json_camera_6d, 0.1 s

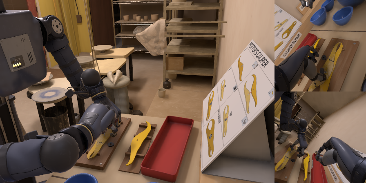R -92 96 657, 25 38 89, 21 -92 34, 2, tips 16 34 124, 16 59 125, 7 45 62, -10 43 56, -22 42 50. L -112 160 868, 4 92 40, -66 -28 69, 28, tips 16 -17 107, 16 -77 108, 6 -44 74, -10 -40 66, -21 -40 59. Camera 1340, -4 -91 -40
{"right": {"position": [-0.092, 0.096, 0.657], "rotation": [-0.944, -0.099, 0.314, 0.209, -0.918, 0.337], "gripper": 0.002, "thumb": [0.016, 0.034, 0.124], "index": [0.016, 0.059, 0.125], "middle": [0.007, 0.045, 0.062], "ring": [-0.010, 0.043, 0.056], "little": [-0.022, 0.042, 0.050]}, "left": {"position": [-0.112, 0.160, 0.868], "rotation": [-0.747, 0.289, -0.599, -0.664, -0.275, 0.695], "gripper": 0.028, "thumb": [0.016, -0.017, 0.107], "index": [0.016, -0.077, 0.108], "middle": [0.006, -0.044, 0.074], "ring": [-0.010, -0.040, 0.066], "little": [-0.021, -0.040, 0.059]}}

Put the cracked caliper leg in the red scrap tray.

{"right": {"position": [-0.092, 0.096, 0.657], "rotation": [-0.944, -0.099, 0.314, 0.209, -0.918, 0.337], "gripper": 0.000, "thumb": [0.017, 0.045, 0.121], "index": [0.018, 0.048, 0.122], "middle": [0.007, 0.045, 0.062], "ring": [-0.010, 0.043, 0.056], "little": [-0.021, 0.041, 0.051]}, "left": {"position": [-0.117, 0.158, 0.877], "rotation": [-0.640, 0.334, -0.692, -0.767, -0.231, 0.598], "gripper": 0.029, "thumb": [0.016, -0.017, 0.107], "index": [0.016, -0.077, 0.108], "middle": [0.006, -0.044, 0.074], "ring": [-0.010, -0.040, 0.066], "little": [-0.021, -0.039, 0.060]}}
